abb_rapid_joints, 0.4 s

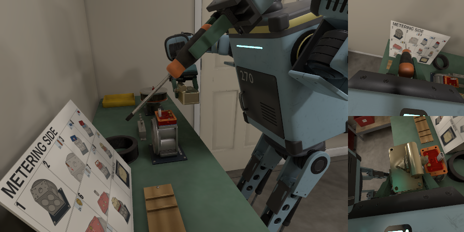R joints 112 56 -97 135 -79 44 -17, 339 -78 1057, 1 68 -73, 100 0 0, 70. L joints 137 80 -84 129 -100 83 50, 443 363 1253, 73 0 -68, 0 -100 0, 29. Torso joints 476. Base. Camera 556 735 1276, -19 -92 -35, -98 21 -3
T_ROB_R: MoveAbsJ [112.0,56.4,-97.0,134.7,-79.0,44.4,-16.7], vmax, fine, tool0;
T_ROB_R: g_MoveTo 69.8;
T_ROB_L: MoveAbsJ [136.6,80.3,-84.2,129.4,-99.8,83.1,49.8], vmax, fine, tool0;
T_ROB_L: g_MoveTo 28.9;
Set_torso [476.1];
Set_base [0.0,0.0,0.0];

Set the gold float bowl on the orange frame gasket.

T_ROB_R: MoveAbsJ [110.6,52.7,-95.7,128.2,-76.5,45.1,-20.4], vmax, fine, tool0;
T_ROB_R: g_MoveTo 44.2;
T_ROB_L: MoveAbsJ [136.5,80.4,-84.1,129.4,-99.8,83.0,49.8], vmax, fine, tool0;
T_ROB_L: g_MoveTo 11.1;
Set_base [0.1,0.0,0.0];
